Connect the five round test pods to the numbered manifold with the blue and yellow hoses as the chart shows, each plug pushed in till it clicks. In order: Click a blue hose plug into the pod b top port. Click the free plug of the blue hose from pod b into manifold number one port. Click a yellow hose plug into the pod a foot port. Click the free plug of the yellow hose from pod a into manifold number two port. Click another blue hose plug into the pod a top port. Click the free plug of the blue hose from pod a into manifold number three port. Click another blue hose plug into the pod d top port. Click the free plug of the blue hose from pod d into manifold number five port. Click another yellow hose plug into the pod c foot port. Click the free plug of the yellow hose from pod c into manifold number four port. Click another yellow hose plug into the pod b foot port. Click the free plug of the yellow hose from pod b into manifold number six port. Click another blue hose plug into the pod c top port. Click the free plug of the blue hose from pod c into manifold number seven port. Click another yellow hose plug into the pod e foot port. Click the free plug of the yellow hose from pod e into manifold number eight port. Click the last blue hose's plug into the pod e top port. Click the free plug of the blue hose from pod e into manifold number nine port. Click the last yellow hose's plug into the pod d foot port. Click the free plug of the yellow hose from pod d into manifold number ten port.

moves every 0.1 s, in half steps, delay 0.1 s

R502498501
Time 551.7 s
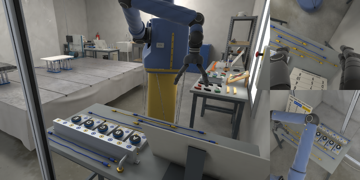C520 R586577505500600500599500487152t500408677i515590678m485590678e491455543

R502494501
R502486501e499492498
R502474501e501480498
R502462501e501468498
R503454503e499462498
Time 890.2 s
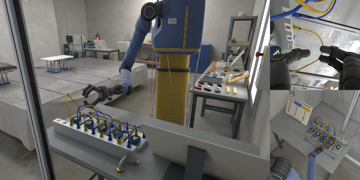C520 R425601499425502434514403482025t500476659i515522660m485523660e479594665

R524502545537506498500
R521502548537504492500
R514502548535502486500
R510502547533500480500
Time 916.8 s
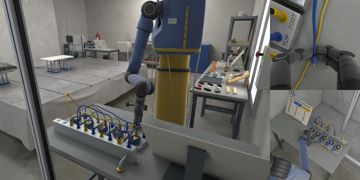C520 R504647493487599495514507599009t500482659i515509660m485516660e495600618

Ri500495500
Ri500495500
Rt500503499i500499499m500499500
Rt500507497i500497498m500496499
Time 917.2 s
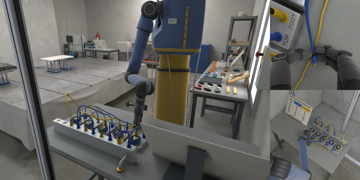C520 R504647493487599495514506599007t500481659i515506661m485516660e495600618

Rt500510495i500495496m500493497
R501494502t500510495i500494496m500493497
R499482503498498501500i500493496m500493497
R493468504496494501500t500509495
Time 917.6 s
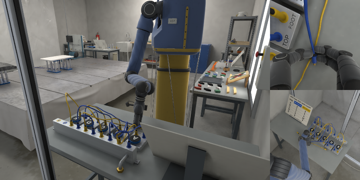C520 R503646493487599495514507599004t500484659i515506659m485514660e494599618

R487454506492486507500
R482446508485476511500
R480442511482470515500
R479442513480470515500
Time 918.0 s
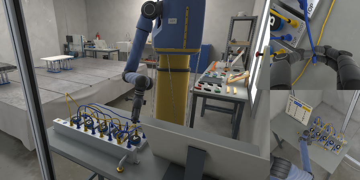C520 R500636494482597484498516599003t500484659i515506659m485514660e487598625

R475442515481470519500
R473446513481470519500
R469448515484470520500
R466448518482470521500
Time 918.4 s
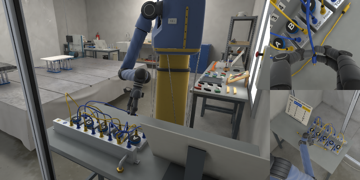C520 R494625497475591467474527593003t500484659i515506659m485514660e478596635

R459450522482470523500
R456454526484470522500
R450458527485470524500
R448464528485472524500e616536606
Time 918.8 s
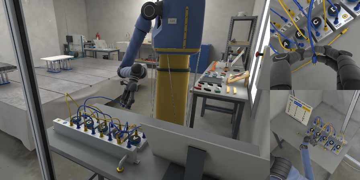C520 R484615501471582451451531581003t500484659i515505659m485514660e481596652

R445470531485474524500e637534604
R441474533487476523500e628524592
R439480533488476521500e611514572
R438480534488476521500m500493497e591508556
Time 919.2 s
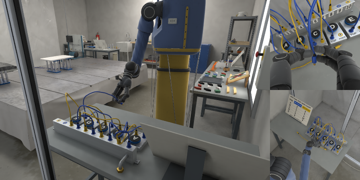C520 R472609506469573439432528568003t500484659i515505659m485514660e504601669

R434482537490476520500e555502545
R430478536492474520500e501492542
R424474536492472520500e468484536
R414470540492470520500e431474540
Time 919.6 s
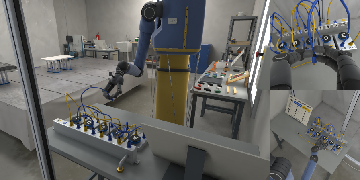C520 R457604513471564429417520552003t500484658i515505659m485514660e508600678

R403466545493468517500e390458550
R399464545494466515500e360442554
R394466542496464512500e355430553
R391468535495466510500
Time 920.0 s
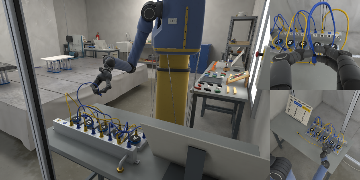C520 R437598521482558421405512530003t500484658i515505659m485514660e484590688

R388468530494466508500
R388476519494466506500
R382482508493466504500
R385494492490468501500t500508496i500494497m500494497
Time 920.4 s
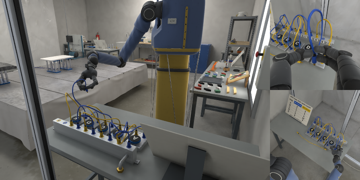C520 R413594525500554416400508506003t500484658i515505659m485514660e461577691

R387502479487468500500t500509495m500493497
R397516459485470499500t500507497i500495498m500495498
R411524442480472498500t500506497i500496498m500496498
R440534423478474497500t500505498i500497499m500496499
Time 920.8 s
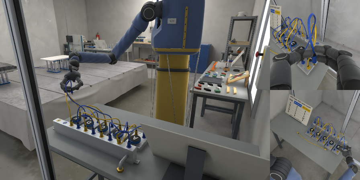C520 R392597517520544412402508482003t500484659i515505660m485514660e443568677

R474540410476476498500t500506497i500496498m500495498e444478390
R506542401472478499500t500507497i500495498e459484391
R525540399470480498500t500508496i500494497m500493497e462480395
R537538403469484496500t500509495e462474401
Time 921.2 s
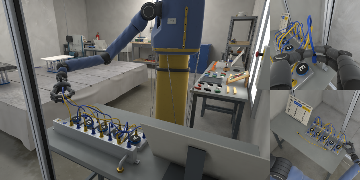C520 R390606497536526410407506464004t500484659i515506660m485515660e433564655

R537534411469486496500t500510494i500493496m500492496e465470402
R539530421473490496500e480482403
R536524431480494498500
R533516442489496498500t500509495
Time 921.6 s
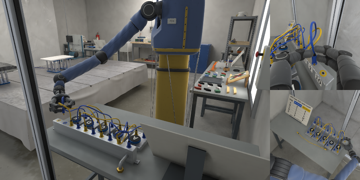C520 R397612480545507411411501455003t500484659i515505660m485514660e429560637

R524508460
R516502478
hold
hold
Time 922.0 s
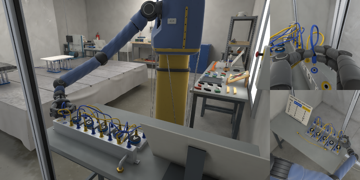C520 R400614474545505411411501455003t500484659i515505660m485514660e430561630

hold
hold
hold
hold
hold
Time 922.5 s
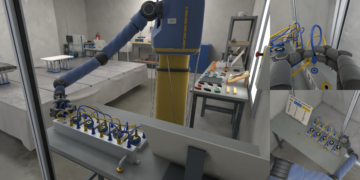C520 R400614474545505411411501455003t500484659i515505660m485514660e431561630

R503496501498500501500
hold
hold
R501498504504500499500
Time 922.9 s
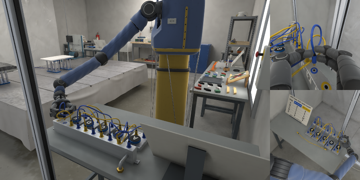C520 R400614474545505411411501455003t500484659i515505660m485514660e431561630

R496504508509500497500
R493506511511502496500
R494506508511502496500
R499504504508500499500
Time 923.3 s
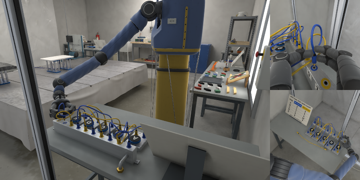C520 R398616475545509411410505456003t500484659i515505659m485514660e430561631

R504504499
R507504496
R509504495
R507502496
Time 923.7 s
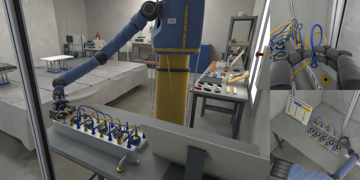C520 R399618474545512411411507456003t500484659i515505659m485514660e430560630

R506504498t500508496i500494497m500494497
R504504501
R503506503
hold
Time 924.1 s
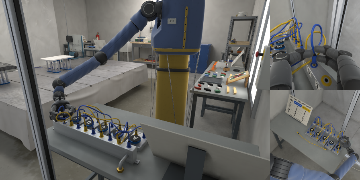C520 R399619474545512411411507456003t500484659i515505660m485514660e430560628

Rt500507496i500495498
Rt500508495i500494497
Rt500509495i500493497m500493497
hold
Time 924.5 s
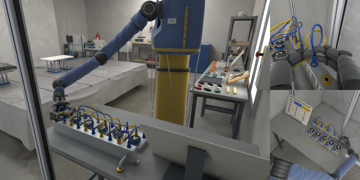C520 R399620474545512411411507456003t500484659i515505660m485514660e430560628

hold
R503502503
R503508503t500510495
R505512503
R506512498500500500500
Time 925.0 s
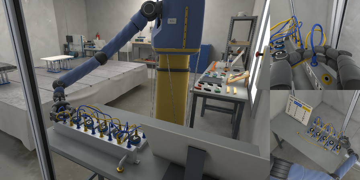C520 R399621474545512411411507456003t500484659i515505660m485514660e430560627

R504512501m500492496
R502516506
R503518508
R505522502
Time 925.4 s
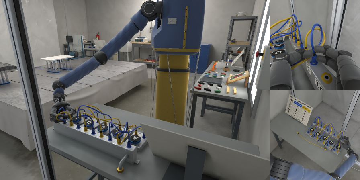C520 R399622474545511411411507456003t500484659i515505660m485514660e430560626

R506522500
R505516503
R505508503
R503498503
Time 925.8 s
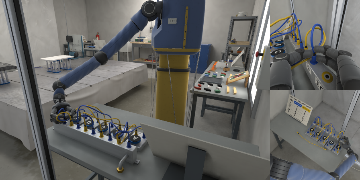C520 R399623474545512411411507456003t500484659i515505660m485513660e430560625

R503494503
R503494503
hold
R505498503
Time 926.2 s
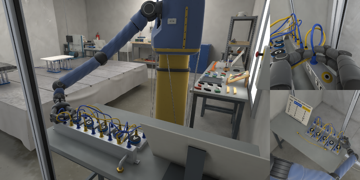C520 R399622474545512411411507456003t500484659i515505660m485513660e430560626

R505500503
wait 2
Rt500509495m500493497
Rt500504496i500501498m500498498
Rt500497499i500512500m500505500
Rt500492500i500517500m500509500
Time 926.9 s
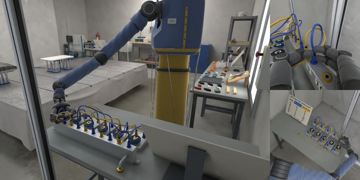C520 R399622474545512411411507456004t500483659i515507660m485514660e430560626

Rt500492500i500516500m500509500
Rt500493500i500509500
Rm500502500
R504494505t500497500
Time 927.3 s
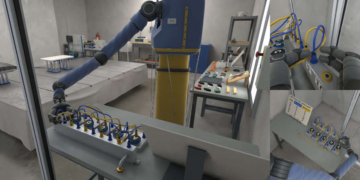C520 R399623474545512411411507456025t500475659i515523660m485523660e430560626

hold
Rt500499500
R503496503
R502496506t500501500
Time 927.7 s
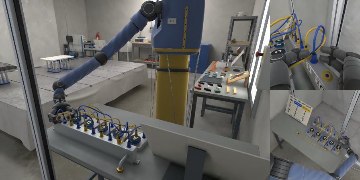C520 R399623474545512411411507456027t500474658i515523660m485523660e430560626

R499494511
R494490525t500501500
R486484541499500504500t500501500
R478476554501502515500t500501500
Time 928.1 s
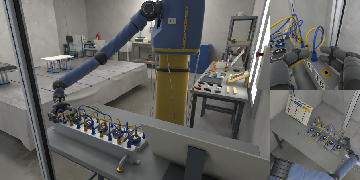C520 R397622478545512411410506456025t500475658i515523660m485523660e429560631

R476470555500504525500
R482474546501506534500
R488478534500508538500
R491480524500508538500
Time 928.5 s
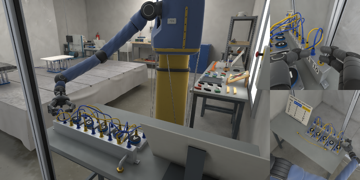C520 R392617487537522410410486459025t500476658i515523660m485523660e428559648

R493480523500506538500e492484558
R491480524501506540500
R490480527503506541500
R492476526503506539500
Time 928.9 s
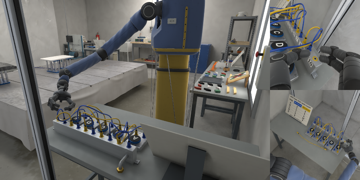C520 R390614492526532409416462463025t500476658i515523660m485523660e426555662

R492476526503504539500
R492476526505504539500
R489474525505504540500
R494476525505504539500
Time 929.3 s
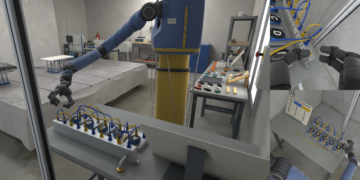C520 R387610497513541409429440463025t500476658i515523660m485523660e424550672

R494474527505504540500
R497474528507504540500
R498474530507502540500e487464536
R500474530507502538500e486464534
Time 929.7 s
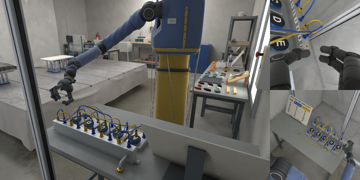C520 R385606503499546411447424461025t500476658i515523660m485523660e422543681

R500472530507502540500
R504474530509502539500
R504472530511502539500
R507470533511502539500
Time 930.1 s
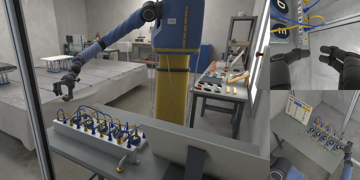C520 R385601509484550415470415456025t500476658i515523660m485523660e420535688

R510472535511502539500
R514474535513500538500
R516472535513500538500e493466523
R520472535515500537500
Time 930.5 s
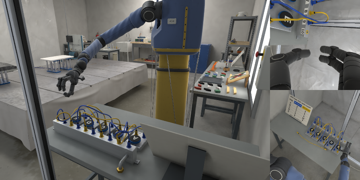C520 R386596516471551419493414449025t500476658i515523660m485523660e419529695

R525476536517500537500
R532480533517500537500
R540484531519498536500
R549490526520498535500e491484499
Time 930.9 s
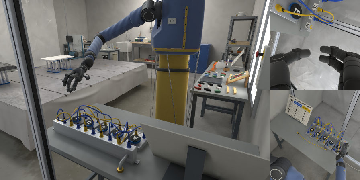C520 R392592523458551425516422439025t500476658i515523660m485523660e418524698

R554496517522498535500
R559504507524498532500
R564510502525496531500
R566514495527494529500
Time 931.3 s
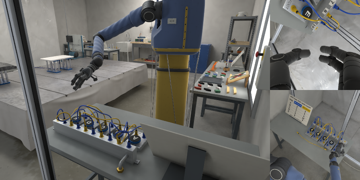C520 R403593526448552432534439428025t500476658i515523660m485523660e416523693

R566520490528494526500
R569520485531494523500
R571522484534492520500e508554442
R572520482536490517500e512556443
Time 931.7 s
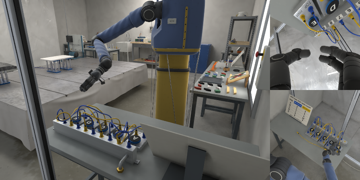C520 R416598523442556441546464419025t500476658i515523660m485523660e415532681

R574522481536490513500e524568447
R573518477537488509500e542586456
R573518477535488505500e569614474
R562514479530490502500e600638489
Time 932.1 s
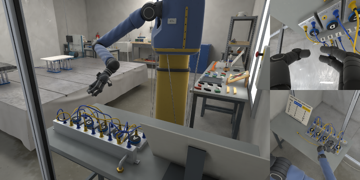C520 R430603519441566452555489417025t500476658i515523660m485523660e419544669

R554512484527492497500e624652498
R548512486524492496500e626640493
R546510486524492496500
R547512484525492494500
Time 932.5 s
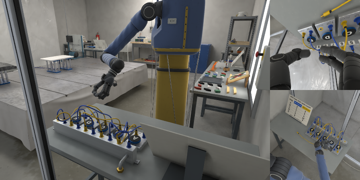C520 R440606516446575462560503420025t500476658i515523660m485523660e442571666

R546510480526490495500e601588449
R554518478529488492500e600580434
R557522474532488489500e605574422
R559528476535488484500
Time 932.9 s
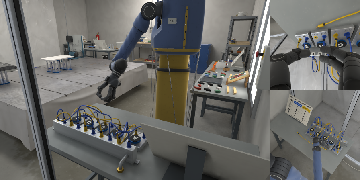C520 R451610512453584474567515428025t500476658i515523660m485523660e464588653

R552532478535488484500
R549540481534486482500
R539546485532488483500
R532552487531488479500
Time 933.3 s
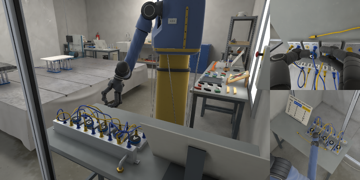C520 R460619508466594492576522439025t500476658i515523660m485523660e486599637

R525556487531488479500
R520558491528488478500
R513556494523490482500
R508542497513494489500
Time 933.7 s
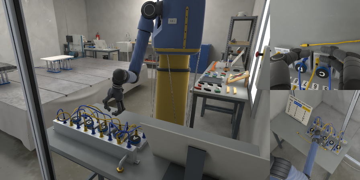C520 R464631506481598509584521451025t500476658i515523660m485523660e501602624

R504528501
hold
R501500504
R501496502
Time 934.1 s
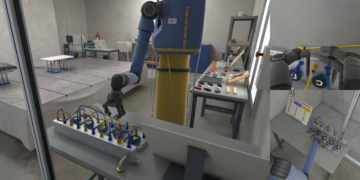C520 R465635506482598511585521452025t500476658i515523660m485523660e502602623

hold
hold
R502500499
R502514499
R500532500
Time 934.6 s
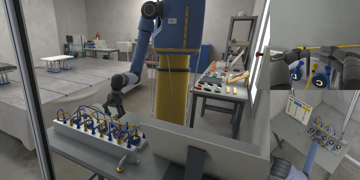C520 R464637506482598511585521452025t500476658i515523660m485523660e502602623

R501538502
R503536501
R503526501
R504518505
